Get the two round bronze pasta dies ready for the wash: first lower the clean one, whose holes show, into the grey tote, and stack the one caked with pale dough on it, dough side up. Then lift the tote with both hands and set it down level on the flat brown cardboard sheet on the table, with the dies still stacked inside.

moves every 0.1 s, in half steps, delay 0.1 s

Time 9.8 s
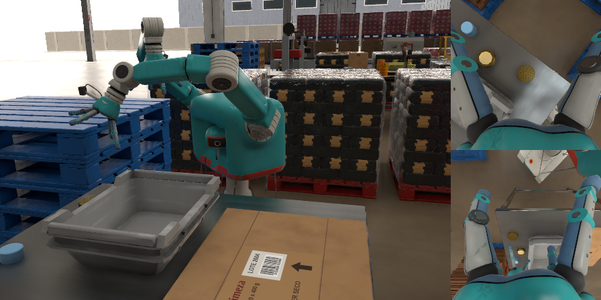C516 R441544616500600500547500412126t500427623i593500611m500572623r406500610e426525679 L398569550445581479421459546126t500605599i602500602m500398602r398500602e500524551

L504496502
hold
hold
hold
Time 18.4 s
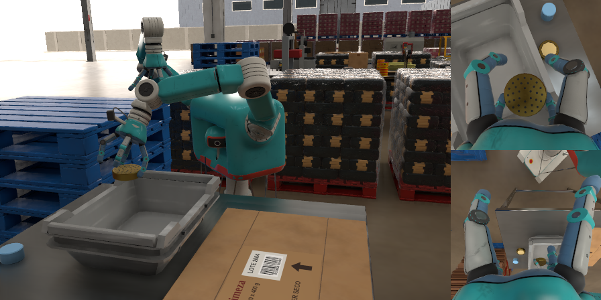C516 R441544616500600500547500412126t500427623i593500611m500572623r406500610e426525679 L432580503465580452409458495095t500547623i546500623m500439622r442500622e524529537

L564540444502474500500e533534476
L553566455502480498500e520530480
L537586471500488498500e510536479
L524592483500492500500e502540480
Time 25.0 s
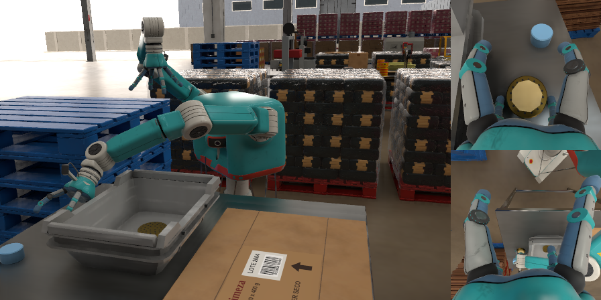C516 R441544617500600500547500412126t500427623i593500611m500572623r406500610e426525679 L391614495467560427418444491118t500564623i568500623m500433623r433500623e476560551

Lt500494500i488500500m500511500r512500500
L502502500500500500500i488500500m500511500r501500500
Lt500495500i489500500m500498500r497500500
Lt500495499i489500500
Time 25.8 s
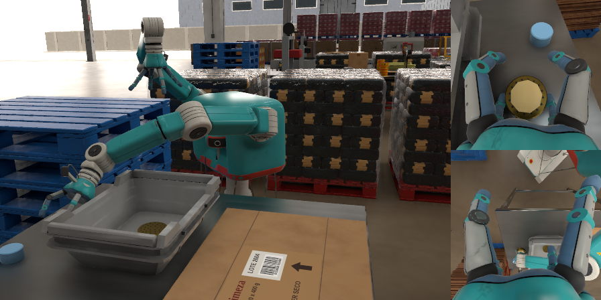C516 R441544617500600500547500412126t500427623i593500611m500572623r406500610e426525679 L391615495467560427418443491100t500550623i548500623m500437623r436500623e476560550

Lt500500501i489500499m500512502r513500502
Lt500490500i475500496m500528501r528500502
Lt500477497i463500489m500543496r544500497
Lt500478496i469500489m500544495r545500496
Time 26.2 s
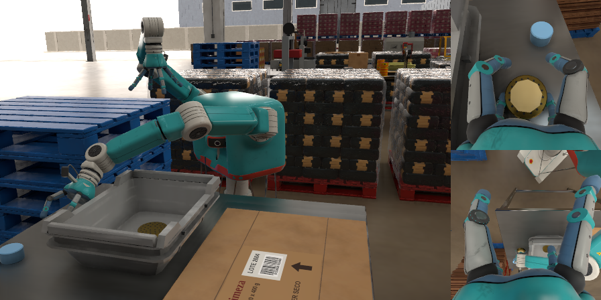C516 R441544617500600500547500412126t500427623i593500611m500572623r406500610e426525679 L391615495467560428418443490092t500545624i533500622m500440624r439500624e476560550

Li483500494
Lt500517501i531500507m500514499r514500499
Lt500519502m500516498r517500498
Lm500519498r520500498
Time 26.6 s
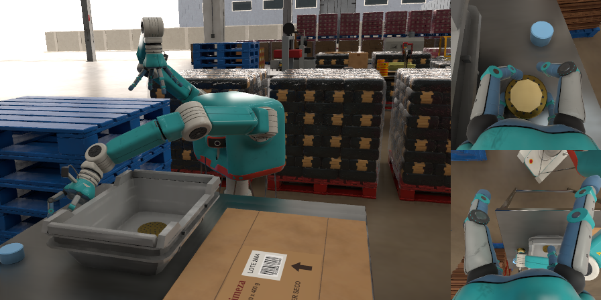C516 R441544616500600500547500412126t500427623i593500611m500572623r406500610e426525679 L391615495467560427418443490089t500542623i532500622m500440623r439500622e476560550

Lm500521498r524500498
Lm500524498r526500498
Lm500526498r529500498
Lm500529498r531500498
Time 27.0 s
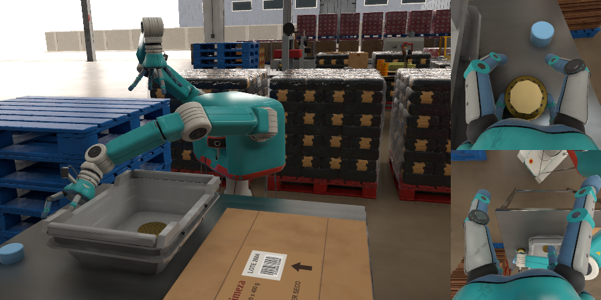C516 R441544616500600500547500412126t500427623i593500611m500572623r406500610e426525679 L391616495467560427418443491093t500547623i546500623m500440621r439500621e476560551

L502492502m500531498r534500498
L502486502m500534498r536500498
L498472504m500536497r538500496
L495452507m500538497r541500496
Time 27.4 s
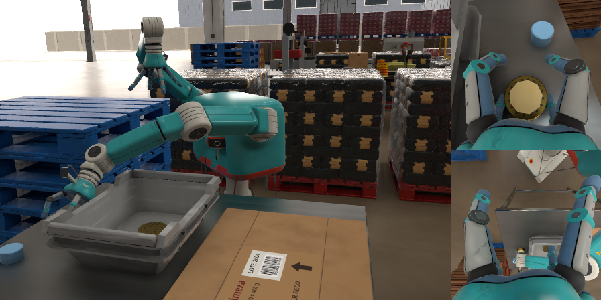C516 R441544616500600500547500412126t500427623i593500611m500572623r406500610e426525679 L391615495467560427418444491094t500547623i546500623m500440621r440500621e476560550

L491430511m500541496r543500495
L489422513m500543495r545500494
L490426515m500546494r546500493
L492438517m500549492r548500491
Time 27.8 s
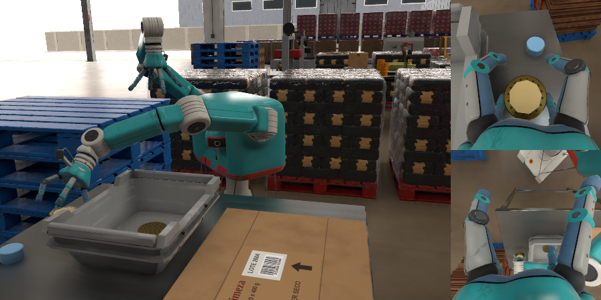C516 R441544616500600500547500412126t500427623i593500611m500572623r406500610e426525679 L388601497467560427418443491095t500547623i546500623m500439621r442500622e476555553

L497454512m500551491r549500490
L499468508r549500491
Lm500551491
L502488504
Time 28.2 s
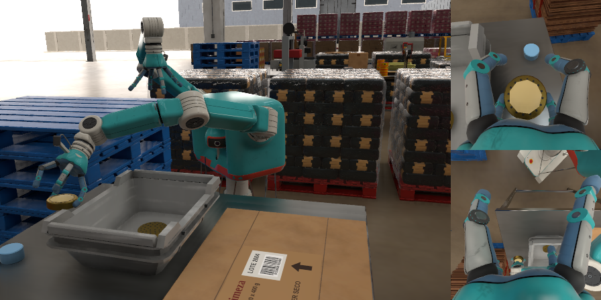C516 R441544616500600500547500412126t500427623i593500611m500572623r406500610e426525679 L387595498467560427418443491094t500547623i546500623m500440622r441500622e476552554

hold
hold
hold
hold
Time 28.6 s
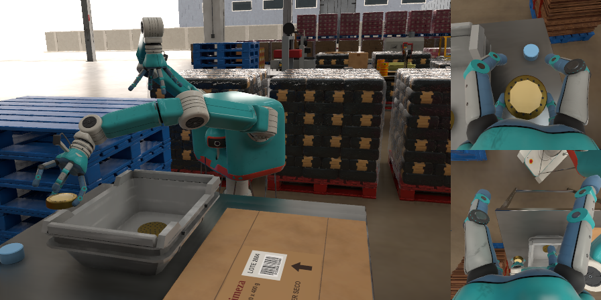C516 R441544616500600500547500412126t500427623i593500611m500572623r406500610e426525679 L388594499467560427418443491094t500547623i546500623m500440622r441500622e476552554

hold
hold
L504490504
L513468505
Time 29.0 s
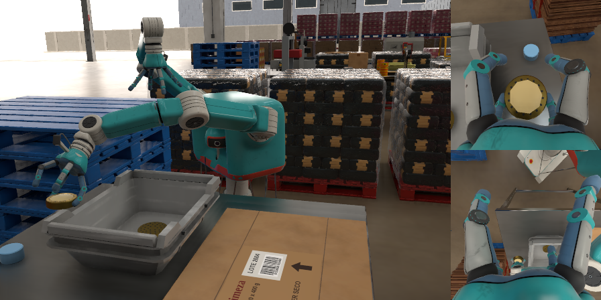C516 R441544616500600500547500412126t500427623i593500611m500572623r406500610e426525679 L388594499467560427418443491093t500547623i546500623m500440622r441500622e476552554

L523442505
L545420505
L567416508
L590432508500498500500
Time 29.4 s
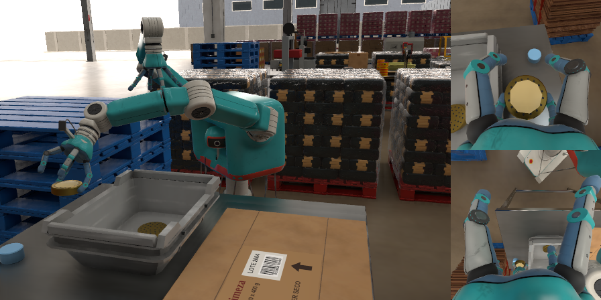C516 R441544616500600500547500412126t500427623i593500611m500572623r406500610e426525679 L396581499467560427418443491093t500547623i546500623m500441622r441500622e486540550

L606458510e599432466
L614480511
L614490511
L614498511502498500500
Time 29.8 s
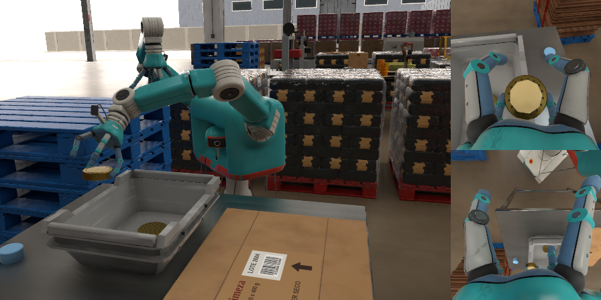C516 R441544616500600500547500412126t500427623i593500611m500572623r406500610e426525679 L416576501467559427418443491093t500547623i546500623m500441622r440500622e502530544

L612502511e604502463
L612512511e603516466
L608524509
L594536509e584534474
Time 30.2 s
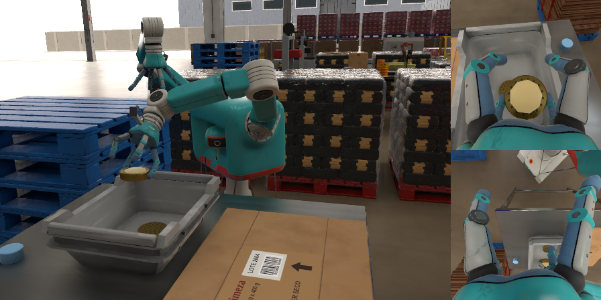C516 R441544616500600500547500412126t500427623i593500611m500572623r406500610e426525679 L440579502467559427419443490093t500547623i546500623m500441622r441500622e526529536

L576536509e566540478
L553528506
L533518504
L515506504
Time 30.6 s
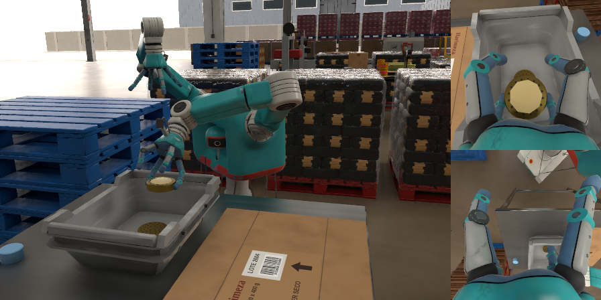C516 R441544616500600500547500412126t500427623i593500611m500572623r406500610e426525679 L455587503467560427419443490093t500547623i546500623m500441622r441500622e542537531

L506498503
hold
hold
hold
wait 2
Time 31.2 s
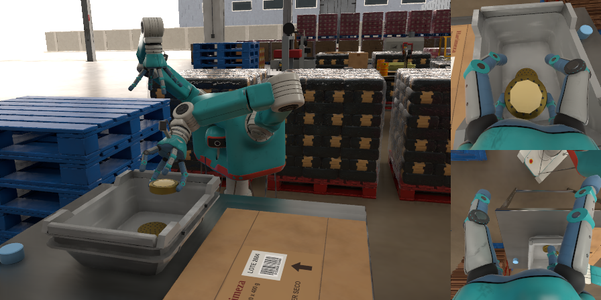C516 R441544616500600500547500412126t500427623i593500611m500572623r406500610e426525679 L456588503468560427418443490093t500547623i546500623m500441622r441500622e542538531

L495510491
L487528475
L481546458
L478554450
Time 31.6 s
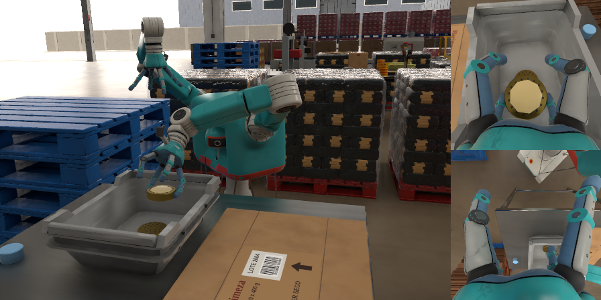C516 R441544616500600500547500412126t500427623i593500611m500572623r406500610e426525679 L453593499468560427418443490093t500547623i546500623m500441622r441500622e540539531

L481550458
L486540469
L492530483
L497524492
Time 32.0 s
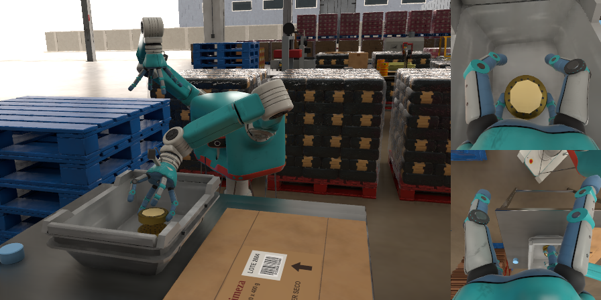C516 R441544616500600500547500412126t500427623i593500611m500572623r406500610e426525679 L449604490468560426418443490093t500547623i546500623m500441622r441500622e533542529

L500516500e493514495
L502512502502498500500
L502504504
L502498504
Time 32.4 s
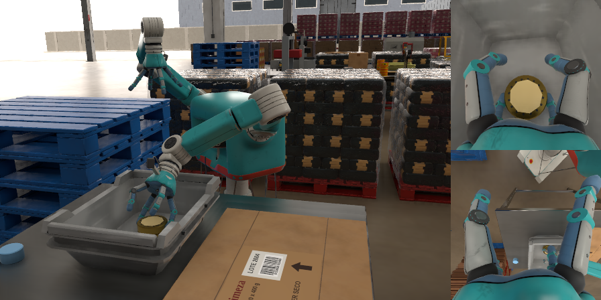C516 R441544616500600500547500412126t500427623i593500611m500572623r406500610e426525679 L449609489468560426418443489093t500547623i546500623m500441622r440500622e531545528

hold
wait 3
L502498504
hold
hold
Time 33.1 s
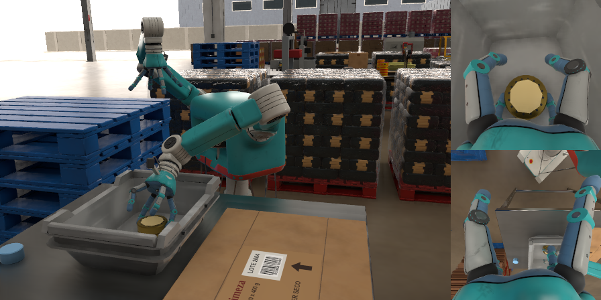C516 R441544616500600500547500412126t500427623i593500611m500572623r406500610e426525679 L449609489469560426418443489093t500547623i546500623m500441622r440500622e531545528

hold
R499508492492502497500t500502500m500499500r498500498e493496513 L502496504t500505500i508500500m500544494r544500494
R496518480485506492500t500505500m500495500e484498520 Lt500516500i516500500m500537499r538500499
R491528471478508488500t500505500e470512520 Lt500523501i524500501m500528506r529500506
R487538461472510487500t500505500m500496500 L502496502t500525497i527500496m500516507r517500507
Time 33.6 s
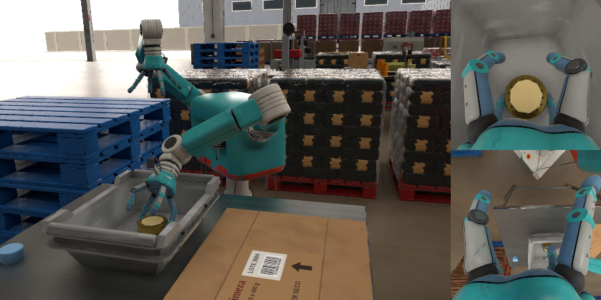C516 R440546614502600494545494411126t500430623i593500611m500571624r406500611e425524681 L449609489469560427418443489099t500553623i553500623m500441622r440500622e531545528

R487542457468510486500t500504500m500496500 Lm500512506r513500506
R487542455468510486500t500503500m500496500 Lt500510496m500508504r509500504
R487544455470512485500t500503500 L502500498t500505498m500505502r506500502
R487544457470512483500t500502501m500496501 L502496496t500504499m500502501r503500501
